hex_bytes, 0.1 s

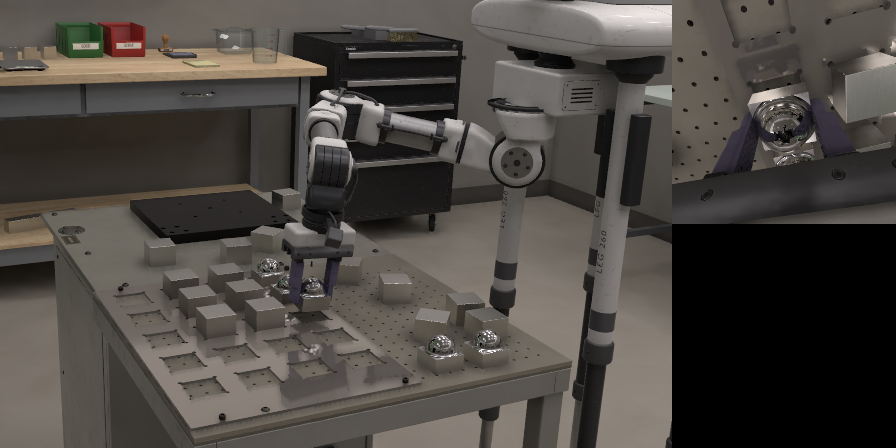R -20 575 1495, -10 99 3, -88 -8 -46, 51. Base. Camera 619, 1 29 96, 100 -4 0

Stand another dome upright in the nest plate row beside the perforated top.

8008008008008008009F6800800800
